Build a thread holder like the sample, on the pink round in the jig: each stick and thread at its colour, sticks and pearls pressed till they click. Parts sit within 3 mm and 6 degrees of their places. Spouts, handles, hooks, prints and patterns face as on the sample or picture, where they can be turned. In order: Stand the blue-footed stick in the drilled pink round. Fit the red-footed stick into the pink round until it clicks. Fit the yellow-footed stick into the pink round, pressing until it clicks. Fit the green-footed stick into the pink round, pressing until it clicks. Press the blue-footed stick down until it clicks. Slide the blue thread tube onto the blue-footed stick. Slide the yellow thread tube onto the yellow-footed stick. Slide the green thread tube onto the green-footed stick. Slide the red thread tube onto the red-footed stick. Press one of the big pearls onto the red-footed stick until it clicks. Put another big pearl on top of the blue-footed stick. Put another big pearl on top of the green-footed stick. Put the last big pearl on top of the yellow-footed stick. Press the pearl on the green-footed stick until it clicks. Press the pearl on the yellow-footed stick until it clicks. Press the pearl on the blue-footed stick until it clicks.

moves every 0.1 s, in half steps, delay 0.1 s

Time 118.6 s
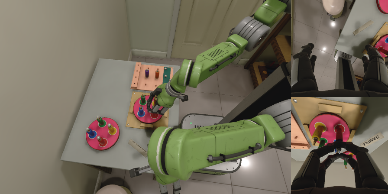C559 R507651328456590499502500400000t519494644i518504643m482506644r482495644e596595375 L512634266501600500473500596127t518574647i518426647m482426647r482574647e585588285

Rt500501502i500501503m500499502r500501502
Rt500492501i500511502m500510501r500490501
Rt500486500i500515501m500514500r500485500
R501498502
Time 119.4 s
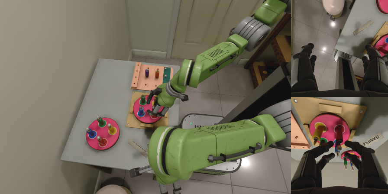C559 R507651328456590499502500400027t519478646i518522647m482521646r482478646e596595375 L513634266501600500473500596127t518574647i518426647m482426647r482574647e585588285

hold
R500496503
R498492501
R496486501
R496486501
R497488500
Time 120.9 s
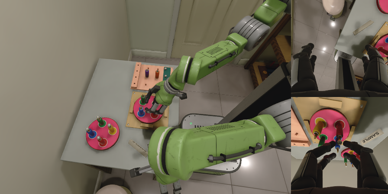C559 R505648328456590499502500400016t519484646i518516647m482518646r482483646e595594375 L513634266501600500473500596127t518574647i518426647m482426647r482574647e585588285

Rt500504500i500495500m500496500r500505500
Rt499500500i500499500m500496500
Rt500503499i500494498m500496499r500504499
Rt500511494i500483492m500486493r500514493
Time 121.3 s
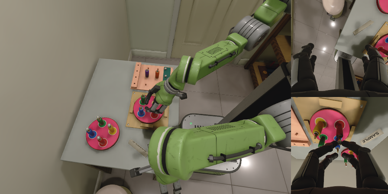C559 R505648328456590499502500400010t518487647i518513647m482512646r482489646e595594375 L513634266501600500473500596127t518574647i518426647m482426647r482574647e585588285

Rt500519491i500474487m500478488r500522488
R503500500i500475487r500519489
R506500501i500475487m500482491r500518490
R509502499m500483491r500517490
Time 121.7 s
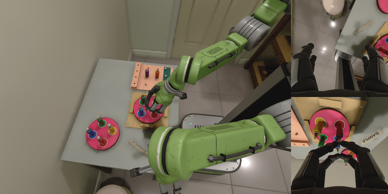C559 R505648328456590499502500400005t518490646i518511646m482506643r482495643e595594375 L513634266501600500473500596127t518574647i518426647m482426647r482574647e585588285

R510506500i500476487r500516491
R508508501t500516492i500477488m500484492
R507512503
R506516501
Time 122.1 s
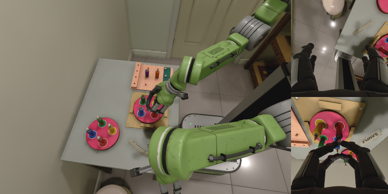C559 R506648328456590499502500400005t518490646i518511646m482506643r482495643e595594375 L513634266501600500473500596127t518574647i518426647m482426647r482574647e585588285

R504516502
hold
hold
R503510505
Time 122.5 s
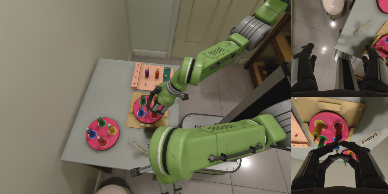C559 R506649327456590498502499400005t518490646i518511646m482506643r482495643e596595375 L513634266501600500473500596127t518574647i518426647m482426647r482574647e585588285

R503506505
R502504503
R502500503
R501496504t501516492i499476488
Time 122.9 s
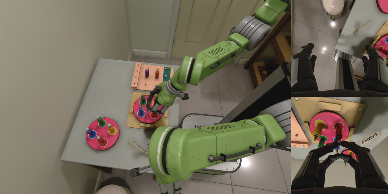C559 R506648328456590499502499400005t518490646i518511646m482506643r482495643e596594375 L513634266501600500473500596127t518574647i518426647m482426647r482574647e585588285

R501494504i499477488
R502494503500500500500i499477488
Ri498477488
Rt500515493i498477489m500485492r500515492
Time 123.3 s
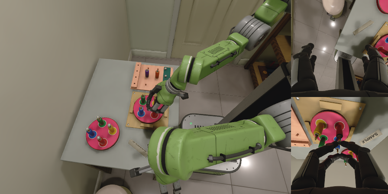C559 R506647328456590499502500400004t518490646i518511646m482506643r482495643e596594375 L512634266501600500473500596127t518574647i518426647m482426647r482574647e585588285

R501498502i498478489
Ri498478489
R503502500i498478489
R503506500i498478489
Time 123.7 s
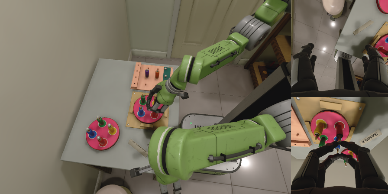C559 R506647328456590499502500400004t518490646i518511646m482506643r482495643e595594375 L513634266501600500473500596127t518574647i518426647m482426647r482574647e585588285

Ri498479489m500486493r500514492
R503502500i498479490
Ri498479490
Rt501515493i498479490
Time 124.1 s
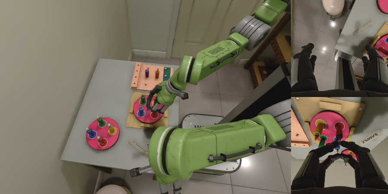C559 R506648328456590499502500400004t518490646i518511646m482506643r482495643e596594375 L513634266501600500473500596127t518574647i518426647m482426647r482574647e585588285

Rt500511495i499484493m500489495r500511495
Rt500504499i499494498m500496499r500504499
Rt500499500i500501500m500501500r500499500
Rt500499500
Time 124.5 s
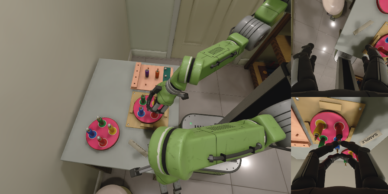C559 R506648328456590499502500400006t518489646i518511646m482507644r482495644e595594375 L513634266501600500473500596127t518574647i518426647m482426647r482574647e585588285

Rt500498499i500501499m500502499r500499499
R501502502t500498500i500502500m500502500r500498500
R501502502t500495500i500504500m500504501r500494501
Ri500505501m500506502r500492502
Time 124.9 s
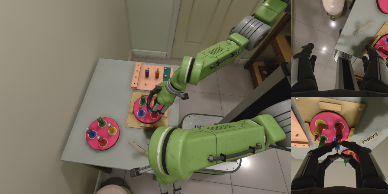C559 R506648328456590499502500400010t518487646i518514646m482509643r482493644e595594375 L513634266501600500473500596127t518574647i518426647m482426647r482574647e585588285

Rm500507502r500492502
Ri500502500r500494502
Rt500499500m500504501r500496501
hold
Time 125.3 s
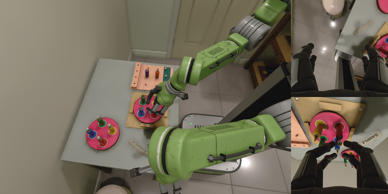C559 R506648328456590499502500400019t518483646i518518646m482516646r482484646e595594375 L513634266501600500473500596127t518574647i518426647m482426647r482574647e585588285

hold
R500500500t500502500i500498500m500499500r500502500
R498500501t500504500i500496500m500496500r500504500
Ri500496500
R500498500500502500500t500504500i500495500r500504500
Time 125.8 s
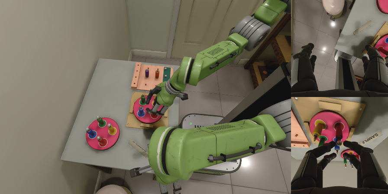C559 R506649328456590499502500400016t518484646i518517646m482516646r482484646e595594375 L513634266501600500473500596127t518574647i518426647m482426647r482574647e585588285

Rt500504500i500495500m500496500r500504500
Rt500502500
Rt500504498i500493497m500495498r500505498
Rt500513494i500480490m500484492r500517491
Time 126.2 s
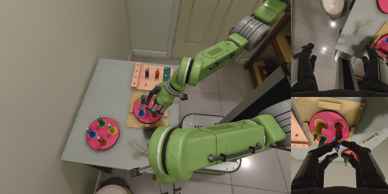C559 R506649328456590499501500400010t518487647i518513647m482512646r482489646e595594375 L513634266501600500473500596127t518574647i518426647m482426647r482574647e585588285

Rt500521489i500470483m500474485r500527484
Rt500522488i500468481m500475485r500525484
R504492502t500523488i500468481m500475485r500525485
R504486502500498500500
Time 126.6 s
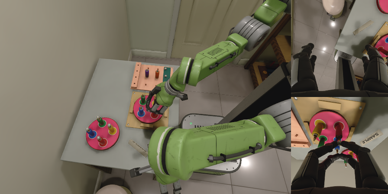C559 R506649328456590499501500400006t518489646i518511646m482505643r482495643e595594375 L513634266501600500473500596127t518574647i518426647m482426647r482574647e585588285

R501484502
R501484502
hold
hold
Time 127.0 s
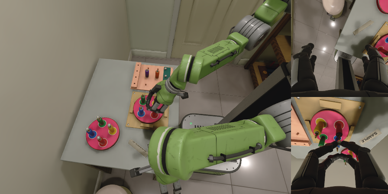C559 R506645328456590499502500400006t518489645i518511646m482505643r482495643e595593375 L513634266501600500473500596127t518574647i518426647m482426647r482574647e585588285

hold
R501504502
R503510500
R503512500
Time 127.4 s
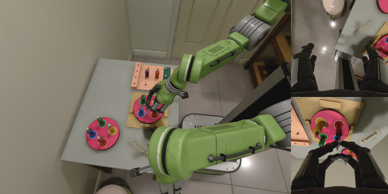C559 R506646328456590499502500400006t518489645i518511646m482505643r482495643e595594375 L513634266501600500473500596127t518574647i518426647m482426647r482574647e585588285

R503510500
R502510503
R502510503
R504510502
